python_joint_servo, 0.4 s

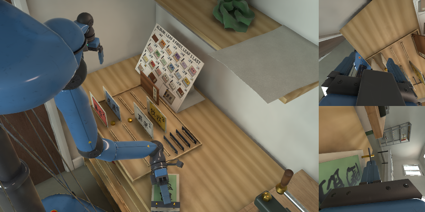R joints 36 -3 65 -68 -93 -145, 151 -521 856, -72 -62 -32, -30 -14 94, 1. L joints -10 30 80 0 -110 25, 596 125 1025, 0 0 -100, 26 -96 0, 94. Torso joints 806. Base. Camera -505 -810 2136, 62 31 -72, 46 -89 1
right.servo_j([0.627, -0.046, 1.139, -1.179, -1.617, -2.531])
right.gripper.move(0.001)
left.servo_j([-0.173, 0.521, 1.402, 0.001, -1.920, 0.440])
left.gripper.move(0.094)
torso.move(0.806)
base.move(0.000, 0.000, 0.000)

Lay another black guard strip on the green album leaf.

right.servo_j([0.629, -0.052, 1.149, -1.169, -1.609, -2.531])
right.gripper.move(0.020)
